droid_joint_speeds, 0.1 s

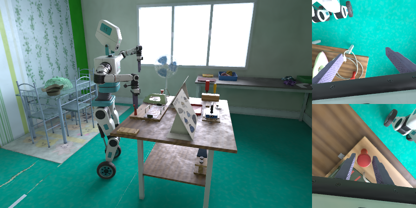R joints 54 85 -62 125 -97 85 -161, 334 -376 107, 0 0 -100, -34 94 0, 51. L joints 137 77 -111 119 -69 108 -137, 334 361 310, 0 0 -100, 0 100 0, 128. Torso joints 389. Base. Camera 479 -2008 679, 2 95 -32, 100 -2 0

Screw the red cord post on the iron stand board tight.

[0.00, 0.00, 0.00, 0.00, 0.00, 0.00, 0.03, 0.88, 0.00, 0.00, 0.00, 0.00, 0.00, 0.00, 0.00, 0.00, 0.000, 0.000, 0.000, 0.00]
